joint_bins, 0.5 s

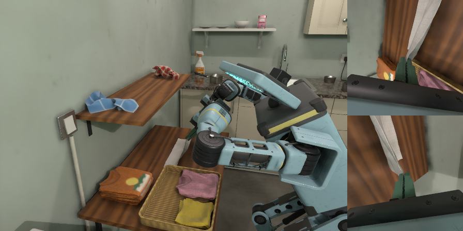R joints 129 58 -78 133 64 -88 -17, 515 -233 971, 66 0 -75, 75 -1 66, 2. L joints 132 24 -83 121 61 -98 2, 517 51 970, 66 -1 -75, -75 1 -66, 2. Torso joints 309. Base. Camera 321 1062 1491, 24 -90 -37, -97 -26 -1

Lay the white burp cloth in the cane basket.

124 130 123 134 157 120 133 0 114 128 133 134 156 123 137 0 128 128 128 128
